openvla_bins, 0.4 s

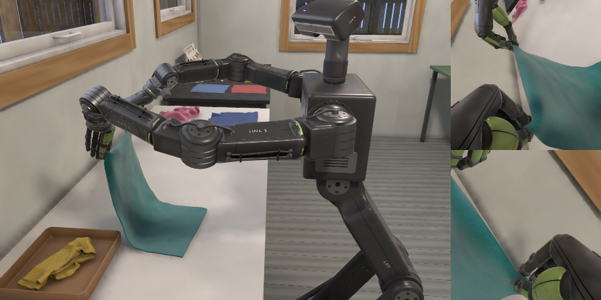R -325 -72 1370, -19 88 43, -93 -2 -36, 0, tips 18 42 125, 22 55 127, 2 46 125, -13 47 122, -28 49 109. L -354 16 1160, -24 89 38, 6 40 -91, 0, tips 13 -48 122, 22 -51 126, 3 -45 125, -13 -47 122, -28 -49 109. Base. Camera 1534, 0 -93 -38

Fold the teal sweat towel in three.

157 129 124 127 124 107 0 128 128 128 128 128 128 128 128 128 128 128 128 128 128 128 158 128 125 126 148 110 1 128 128 128 128 128 128 128 128 128 128 128 128 128 128 128 128 128 128
